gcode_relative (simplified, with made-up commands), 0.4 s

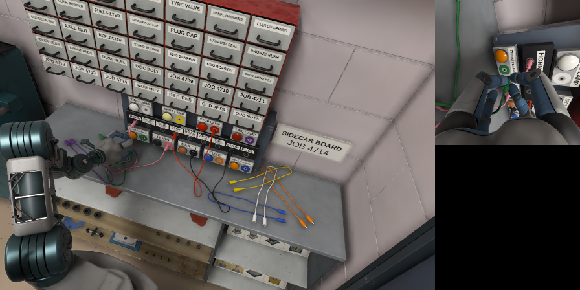R 602 265 800, 93 -12 -34, 12 -80 59, 5, tips 0 -12 157, 20 0 158, 0 12 157, -46 0 165. Base. Camera -96 -232 1644, 70 12 -70, 30 -94 14

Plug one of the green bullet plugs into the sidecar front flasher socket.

G91 G1 X21.8 Y-15.5 Z-30.8 A-6.1 B-8.7 C0.7 S0.0
